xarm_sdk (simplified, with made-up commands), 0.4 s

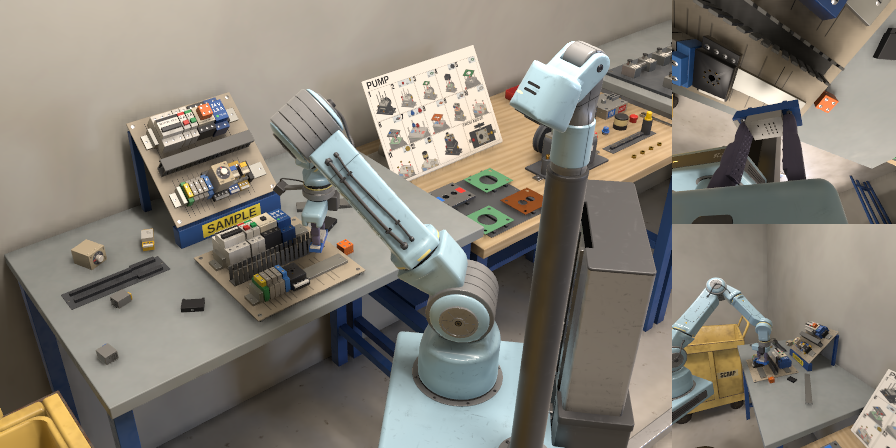R 378 -314 104, 0 0 -100, -2 -100 0, 35. Base. Camera 60 1122 1089, 16 -82 -55, -98 -18 -3
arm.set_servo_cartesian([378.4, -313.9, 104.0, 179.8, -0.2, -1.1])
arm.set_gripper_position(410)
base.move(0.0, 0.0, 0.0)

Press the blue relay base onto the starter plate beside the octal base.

arm.set_servo_cartesian([389.7, -301.9, 96.3, 179.8, -0.2, 16.2])
arm.set_gripper_position(8)
